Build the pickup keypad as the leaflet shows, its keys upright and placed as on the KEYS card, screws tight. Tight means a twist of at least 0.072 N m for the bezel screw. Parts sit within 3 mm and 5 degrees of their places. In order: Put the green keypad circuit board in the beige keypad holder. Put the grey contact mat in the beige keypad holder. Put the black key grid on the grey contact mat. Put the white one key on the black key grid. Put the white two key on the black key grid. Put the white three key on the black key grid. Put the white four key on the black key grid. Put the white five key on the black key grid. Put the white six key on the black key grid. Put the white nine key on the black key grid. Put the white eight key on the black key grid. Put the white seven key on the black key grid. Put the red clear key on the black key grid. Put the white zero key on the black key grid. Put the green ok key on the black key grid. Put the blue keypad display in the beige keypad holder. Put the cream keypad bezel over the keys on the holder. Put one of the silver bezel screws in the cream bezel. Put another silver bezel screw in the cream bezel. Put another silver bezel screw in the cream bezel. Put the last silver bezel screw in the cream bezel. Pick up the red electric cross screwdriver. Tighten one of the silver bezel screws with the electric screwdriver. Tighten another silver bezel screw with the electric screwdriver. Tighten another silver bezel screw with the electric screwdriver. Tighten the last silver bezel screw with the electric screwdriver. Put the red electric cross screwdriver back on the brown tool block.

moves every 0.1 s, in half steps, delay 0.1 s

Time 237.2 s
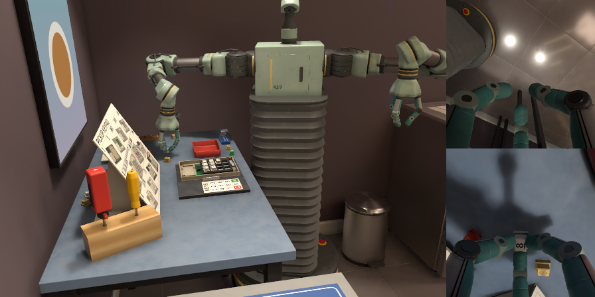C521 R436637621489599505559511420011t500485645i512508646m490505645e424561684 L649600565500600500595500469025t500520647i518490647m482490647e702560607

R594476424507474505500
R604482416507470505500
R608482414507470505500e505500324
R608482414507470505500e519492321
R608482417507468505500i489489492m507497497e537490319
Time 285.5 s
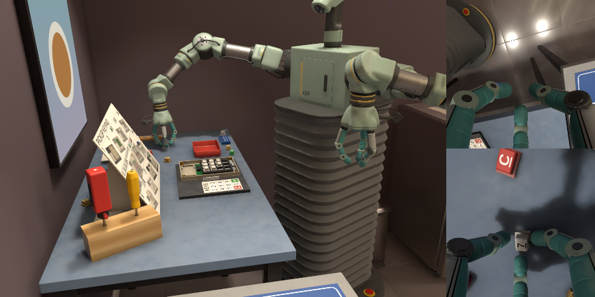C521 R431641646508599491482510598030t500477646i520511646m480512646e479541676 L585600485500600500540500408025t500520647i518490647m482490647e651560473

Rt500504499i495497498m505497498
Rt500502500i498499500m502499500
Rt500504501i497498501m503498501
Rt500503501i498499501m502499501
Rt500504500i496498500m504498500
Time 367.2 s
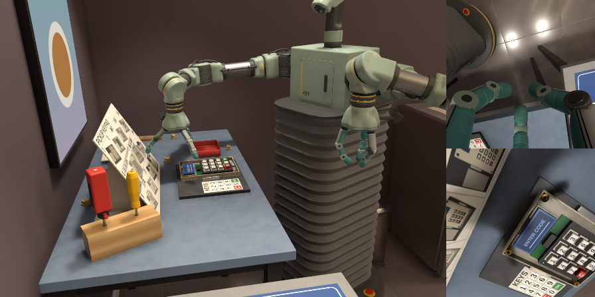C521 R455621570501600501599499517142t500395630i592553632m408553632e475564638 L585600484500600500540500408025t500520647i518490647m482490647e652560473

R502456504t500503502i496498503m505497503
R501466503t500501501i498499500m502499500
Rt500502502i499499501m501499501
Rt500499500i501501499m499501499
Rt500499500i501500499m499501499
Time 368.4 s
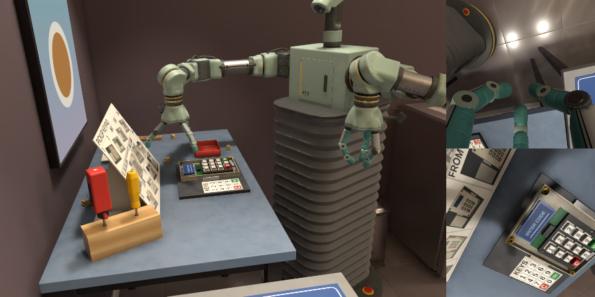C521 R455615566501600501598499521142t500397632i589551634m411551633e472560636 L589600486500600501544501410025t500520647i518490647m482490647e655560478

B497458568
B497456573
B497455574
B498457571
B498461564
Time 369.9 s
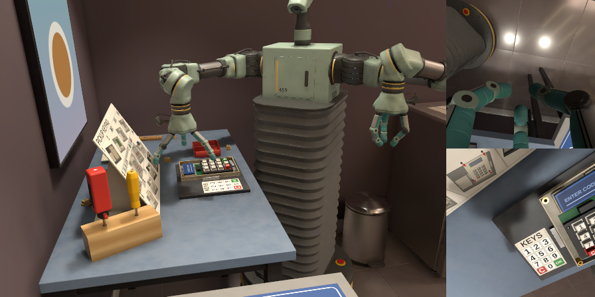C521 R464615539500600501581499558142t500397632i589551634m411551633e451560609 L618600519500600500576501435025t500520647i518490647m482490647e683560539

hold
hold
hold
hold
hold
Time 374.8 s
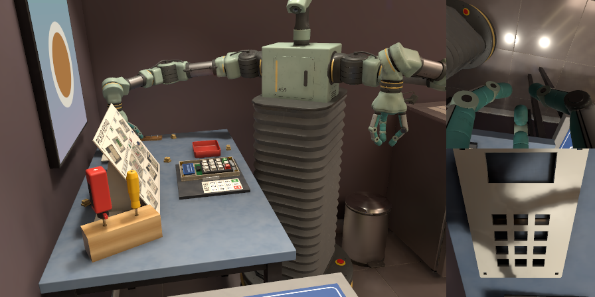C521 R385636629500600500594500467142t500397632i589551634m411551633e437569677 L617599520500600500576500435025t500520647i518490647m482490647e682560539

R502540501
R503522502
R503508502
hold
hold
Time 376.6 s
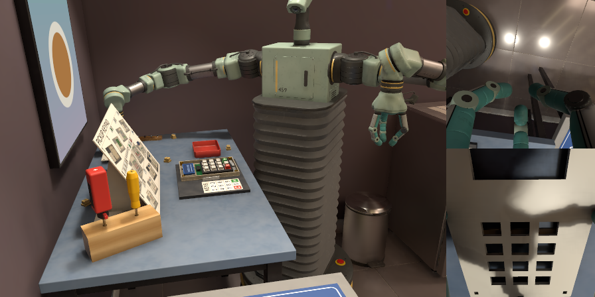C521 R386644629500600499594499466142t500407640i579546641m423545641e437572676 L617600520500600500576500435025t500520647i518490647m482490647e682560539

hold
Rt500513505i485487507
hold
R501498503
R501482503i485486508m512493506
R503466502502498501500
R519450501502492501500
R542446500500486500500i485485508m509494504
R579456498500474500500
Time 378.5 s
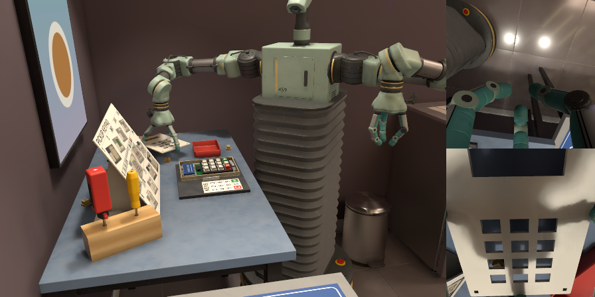C521 R436634623499600500595501530142t500407639i579545641m424543642e441565693 L617599520500600500576500435025t500520647i518490647m482490647e682560539

R622492426500446500500t502515506m505496503e477526404
R614492416500446500500t502515506e478532383
R607494408499446497500t502515506e485532366
R600494401499448497500t502515506i486483507m505497502e493522352
R594494395498448499500t502515506e502518346
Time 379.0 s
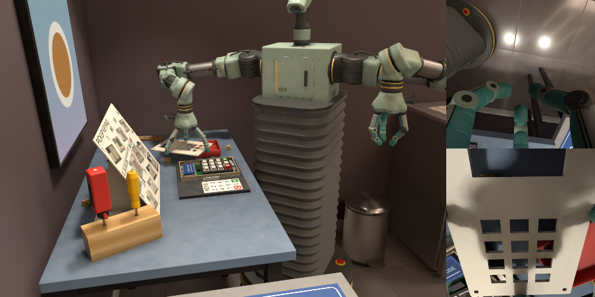C521 R461633607499600500577500564142t500407639i579545641m424543642e437570673 L617600520500600500576500435025t500520647i518490647m482490647e682560539

R589492392500450500500t502516507m504497502e511514343
R586492389500450500500t502516507
R581494396500454500500t502516507
R573498405498458499500t502516506
R554508433498470499500t502516506
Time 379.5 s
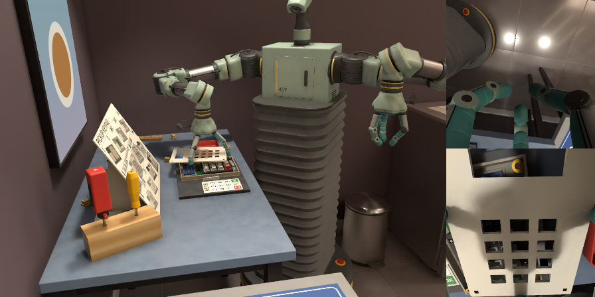C521 R479633584500600501549499587142t500407640i579545641m424544642e438573641 L617600520500600500576500435025t500520647i518490647m482490647e682560539

R532520461498482499500t502516506
R512520486t502516507
Rt502516507
Rt502516507
Rt502516506i485483507
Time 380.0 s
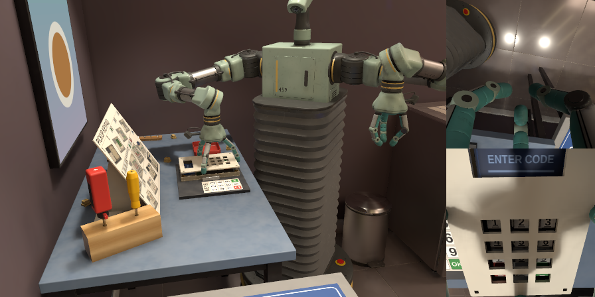C521 R486636574500600500536500593142t500407640i579545641m424544642e442575630 L618600520500600500576500435025t500520647i518490647m482490647e683560539

R501496503499500502500t502516506
Rt502516506
Rt502516506
Rt502516506
Rt502516506
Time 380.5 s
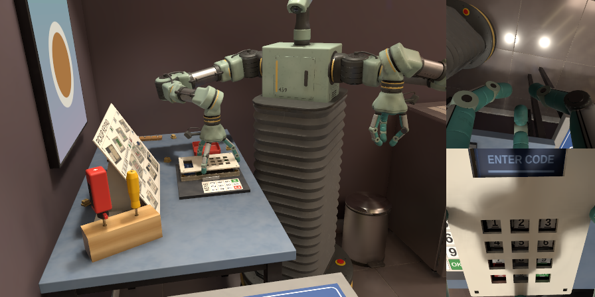C521 R486636575500600500536500593142t500407640i579545641m424544642e442575630 L618600520500600500576500435025t500520647i518490647m482490647e683560539

Rt502516506
R498498503t502516506
Rt502516506
Rt502516506
R499498504t502516506
Rt502516506
Rt502516506
Rt502516506
R501498503502500501500t502516506
R501498503504502501500t502516506
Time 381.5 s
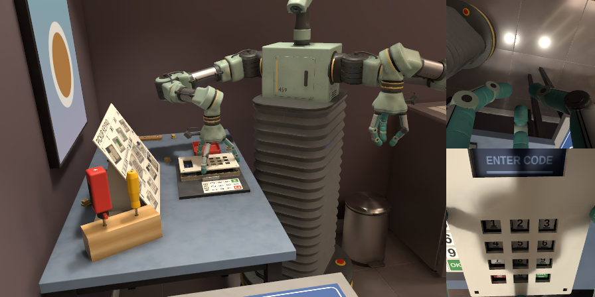C521 R486636575500600500536500593142t500407639i579545641m424544642e442575630 L618600520500600500576500435025t500520647i518490647m482490647e683560539

Rt502516506
R501498503503502499500t502516507
R501502503t502516507
R501508503t502516506
R499512502t502516506
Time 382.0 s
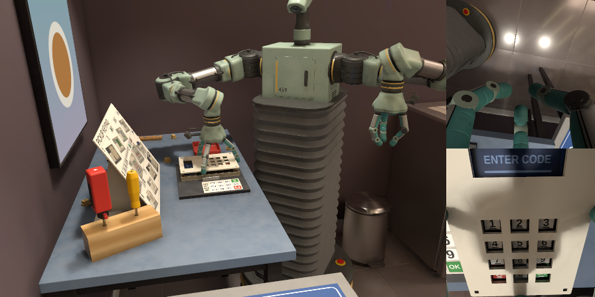C521 R486636575500600502537498593142t500407640i579545641m424544642e442575629 L618600520500600500576500435025t500520647i518490647m482490647e683560539

R499516502t502516506
R499512502t502516506
Rt502516506
Rt502516506
R499500504t502516506
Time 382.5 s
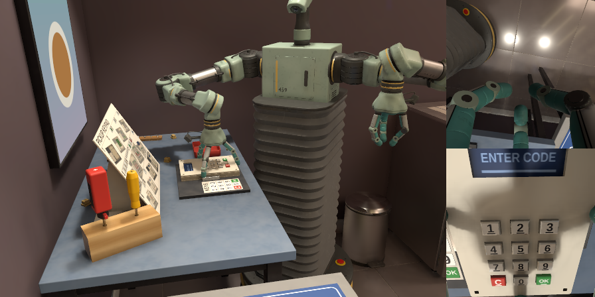C521 R486639575500600502537498593142t500407639i579545641m424544642e443577629 L618600520500600500576500435025t500520647i518490647m482490647e683560539

Rt502516506
Rt502516507
Rt502512505i488489506m503497501
Rt501504502i496496502m501499500
Rt500499499i501500499m499501499
Rt500498499i502501499m498501499
Rt500497498i503501498m497502498
Rt500496497i504502497m496503497
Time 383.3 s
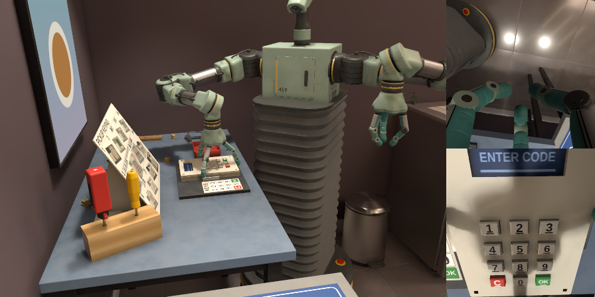C521 R486639575500600502537498593142t500405638i580546640m423544641e443577629 L618600520500600500576500435025t500520647i518490647m482490647e683560539

Rt500494495i506503495m493505495
Ri505503496m493504495
Rt500498498m494503496
hold
R501496503i501501499
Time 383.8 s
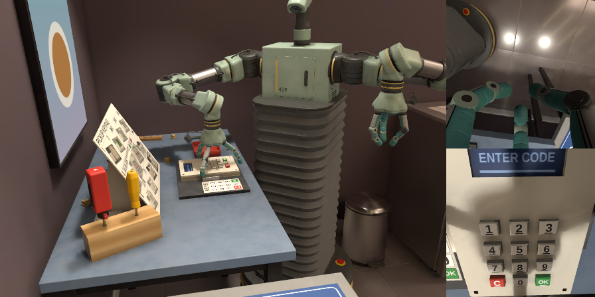C521 R486639575500600502537498593142t500399633i586549635m415549636e443577629 L618600520500600500576500435025t500520647i518490647m482490647e683560539

R501482503m499501499
R501468503
R499454502
R499450502
R501460503
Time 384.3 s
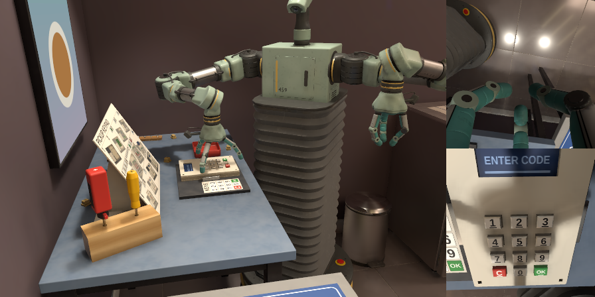C521 R486634575500600502537498593142t500399633i587550634m413550634e442574629 L618600520500600500576500435025t500520647i518490647m482490647e683560539

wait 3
R499498502
hold
Rt500501502i499500501m501500501
Rt500505505i495498504m504497504
Rt500512509i490494508m510494508
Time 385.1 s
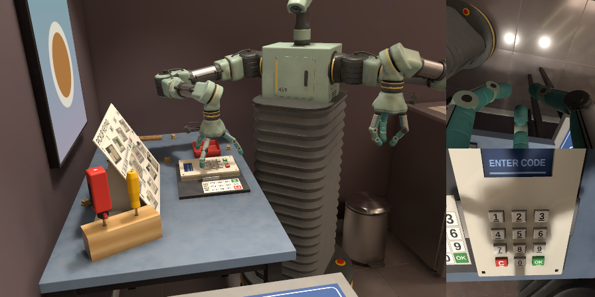C521 R486631575500600502537498593142t500399634i587550634m413551634e442572629 L618600520500600500576500435025t500520647i518490647m482490647e683560539

Rt500516511i486492511m514492511
Rt500514508i488493509m513493509
Rt500508505
hold
hold
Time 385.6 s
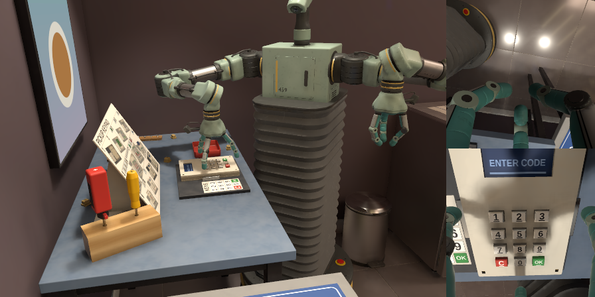C521 R486631575500600502537498593142t500417646i573542646m427542646e442572629 L618600520500600500576500435025t500520647i518490647m482490647e683560539

hold
R501482503t500509499i492495500m508495500
R501468503t500512499i489494500m511493500
R499456502i490494500m510494500
R499456502t500508500i491495500m510494500
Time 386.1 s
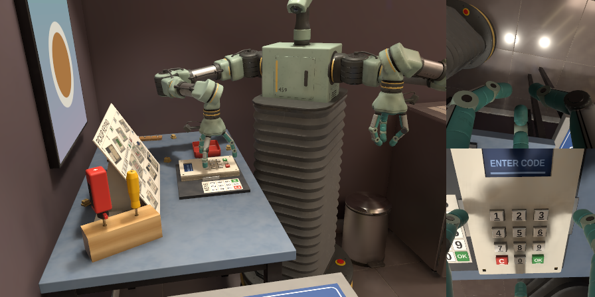C521 R486629575500600502537498593132t500426647i564537647m436537647e442570629 L618600520500600500576500435025t500520647i518490647m482490647e683560539

R501468503t500507501i490494500m510494500
R501482503t500506501i491494500m510494500
Rt500506500i491495500m510494500
Rt500507500i490495500m510494500
Rt500507500i490495500m510494500
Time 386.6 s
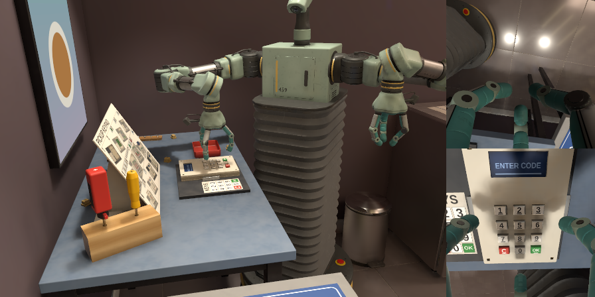C521 R486623575500600502537498593103t500437647i551529647m450528647e442567628 L618600520500600500576500435025t500520647i518490647m482490647e683560539

Rt500508500i490494500m510494498
Rt500509499i490494495m510494493
Rt500509499i490494491m510494489
Rt500509500i490494487m511494488 B500500498
Rt500512494i490494490m510494492 B501501489
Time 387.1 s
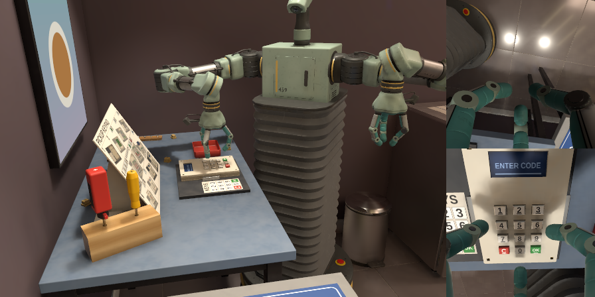C521 R486623575500600502537498593070t500449646i535520643m467519640e442567628 L618600520500600500576500435025t500520647i518490647m482490647e683560539

Rt500512491i490494494m510495496 B504503475
Rt500511489i490494498m509495499 B506504458
Rt500512491i490494499m510495499 B508505445
Rt500509495i495497500m504497500 B510506434
Rt500507498i495497500m504497500 B511507428
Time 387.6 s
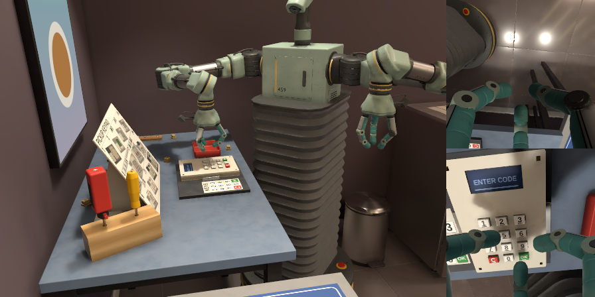C521 R480623583500600502547498588036t500467635i520512633m481511633e441567640 L604600513500600500569501427025t500520647i518490647m482490647e671560526

Rt500505499 B511508426
Rt500505500m502499500 B510507428
Rt500506500 B509506434
Rt500506500 B508505445
Rt500505500 B506504458
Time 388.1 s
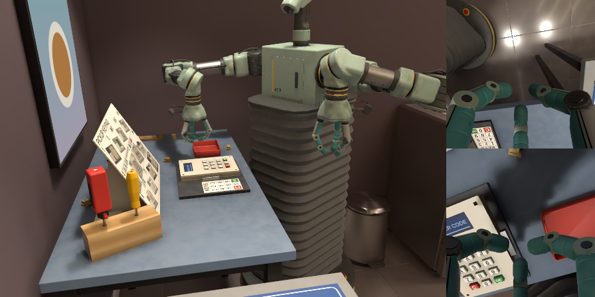C521 R468623603501600502568498573022t500477633i515509633m485508633e445567669 L571600504500600500548501412025t500520647i518490647m482490647e638560500

Rt500501499i497498499m503499499 B504503474
Rt500501500i499500500m501500500
Rt500501500m499500500
Ri501501500m499501500
hold
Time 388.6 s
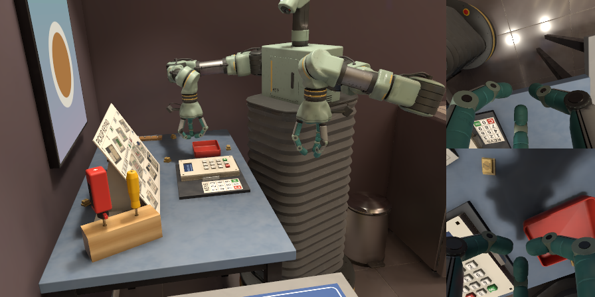C521 R465623610501600502574498568017t500482633i514508632m486508632e448567678 L559600504500600500541500409025t500520647i518490647m482490647e626560493

Ri501500500
hold
hold
hold
R487502523500496500500
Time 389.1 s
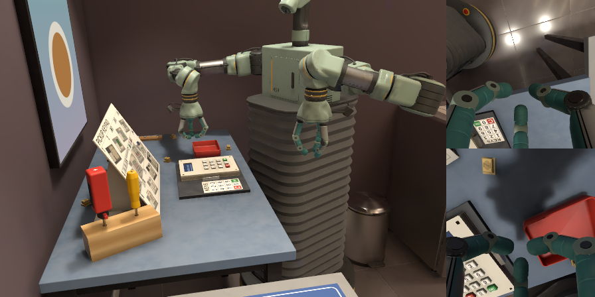C521 R465623610501600502574498568018t500482633i515508632m486509632e448567678 L559600504500600500541500409025t500520647i518490647m482490647e626560493

R470506547500494500500
R447512577500488500500
R432516599497486501500
R423520612497482501500
R419520617497482501500
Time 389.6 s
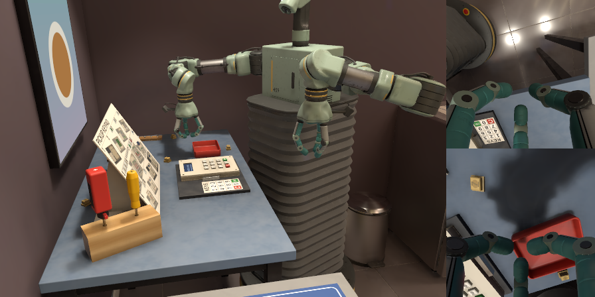C521 R458625620501600502570498572018t500482633i515508632m486509632e449566689 L560600504500600500541500409025t500520647i518490647m482490647e627560493

R418520619500482500500
R418520619500482500500
R417520617500482500500
R418522616499482502500
R418520616499482502500
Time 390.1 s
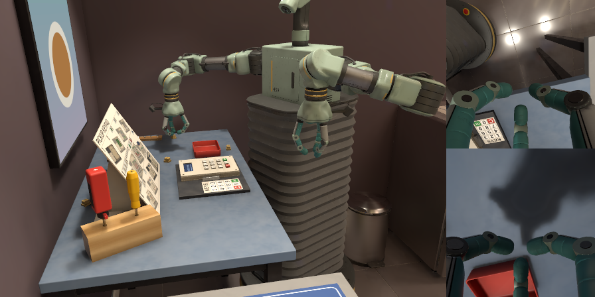C521 R441630645501600501560499580018t500482633i515508632m486509632e458565712 L560600504500600500541500409025t500520647i518490647m482490647e627560493

R419520617499482502500
R419520617499482502500
R422520614499482502500
R433516597501484503500
R448512576501488503500
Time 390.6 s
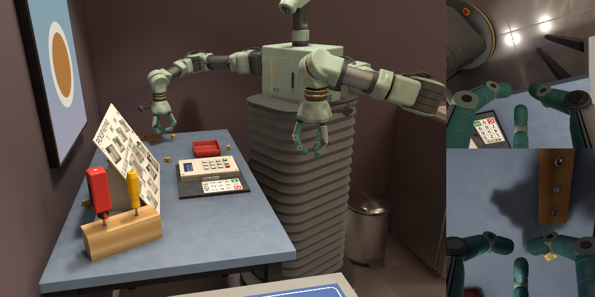C521 R422635671501600500548500588018t500482633i515508632m486509632e466564726 L560599504500600500541500409025t500520647i518490647m482490647e626560493

R470506547
hold
hold
R502496501500500500500
hold
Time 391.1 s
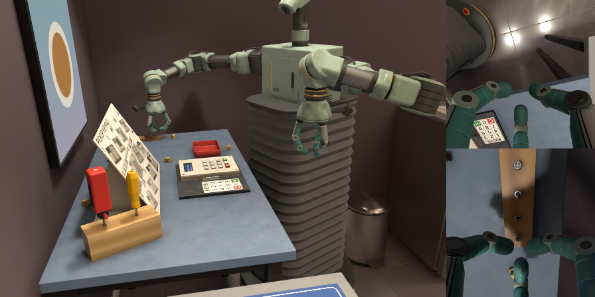C521 R417637679500600500544500590018t500482633i515508632m486509632e467565727 L559600504500600500541500409025t500520647i518490647m482490647e626560493

hold
hold
hold
hold
R502498497
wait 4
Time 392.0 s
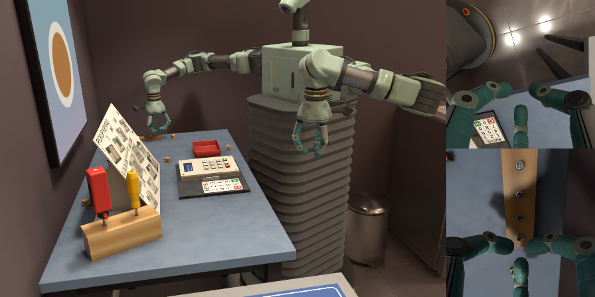C521 R417637678500600500544500590018t500482633i515508632m486509632e467565727 L559600504500600500541500409025t500520647i518490647m482490647e626560493

R500512500
R500528500
R500540500
R500538500
R501524498
R503510499
